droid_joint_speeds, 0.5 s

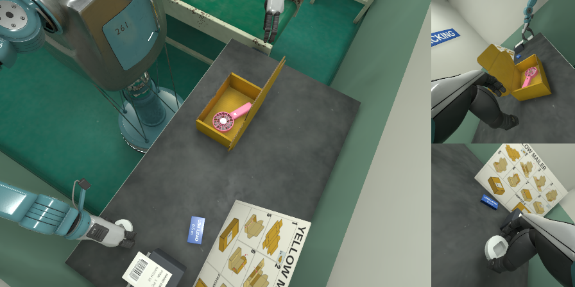R joints 62 93 -80 101 77 -29 15, 438 -517 875, 0 -1 -100, 100 2 0, 52, tips 16 9 125, 21 76 126, 4 77 125. L joints 40 56 -19 106 95 -70 -35, 490 255 993, 12 -23 -97, -45 85 -26, 60, tips 15 -9 124, 21 -84 125, 4 -84 125. Torso joints 294. Base. Camera 635 -367 1581, -14 30 -94, 86 51 4

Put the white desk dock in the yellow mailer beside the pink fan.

[0.22, 0.06, 0.22, 0.42, 0.04, -0.43, 0.01, 0.61, 0.000, 0.000, 0.000, 0.000, 0.000, 0.000, 0.000, 0.000, 0.000, 0.01, 0.01, 0.01, 0.01, 0.01, -0.01, 0.01, 0.37, 0.000, 0.000, 0.000, 0.000, 0.000, 0.000, 0.000, 0.000, 0.000, -0.006, 0.000, 0.000, 0.000]
